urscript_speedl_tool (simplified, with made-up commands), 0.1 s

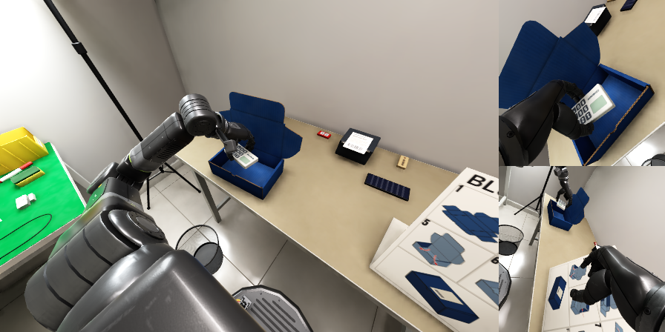R 366 297 8, -9 97 20, -37 -22 90, 32, tips 15 14 125, 15 79 126, 6 43 75, -10 40 66, -22 39 60. L -58 381 423, -10 98 15, -79 1 -61, 53, tips 16 -14 124, 24 -82 125, 7 -82 125, -10 -43 56, -22 -42 51. Base. Head 38 42. Camera 1314, -5 73 68, 100 6 0

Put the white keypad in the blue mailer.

right: speedl(in_tool([0.000, 0.000, 0.000, 0.00, 0.00, 0.00]), a=5)
right: rq_move(169)
right: set_thumb([0.000, 0.000, 0.000])
right: set_index([0.000, 0.000, 0.000])
right: set_middle([0.000, 0.000, 0.000])
right: set_ring([0.000, 0.000, 0.000])
right: set_little([0.000, 0.000, 0.000])
left: speedl(in_tool([-0.047, -0.066, 0.137, -0.05, -0.08, -0.23]), a=5)
left: rq_move(156)
left: set_thumb([0.000, 0.000, 0.000])
left: set_index([0.000, 0.000, 0.000])
left: set_middle([0.000, 0.000, 0.000])
left: set_ring([0.000, 0.000, 0.000])
left: set_little([0.000, 0.000, 0.000])
set_base([0.000, 0.000, 0.00])
set_head([0.00, 0.00])
